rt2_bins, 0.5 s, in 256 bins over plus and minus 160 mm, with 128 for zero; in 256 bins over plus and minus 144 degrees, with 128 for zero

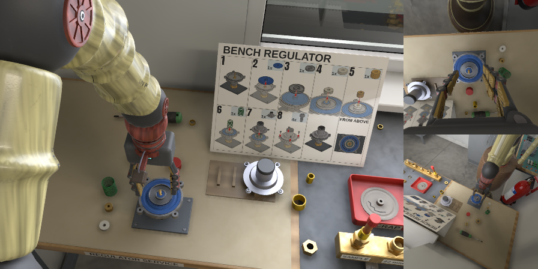R 443 -49 135, 1 0 -100, 5 100 0, 65. Camera -37 -179 950, 61 4 -79, 7 -100 1

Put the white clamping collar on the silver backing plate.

0 106 194 125 128 128 128 184
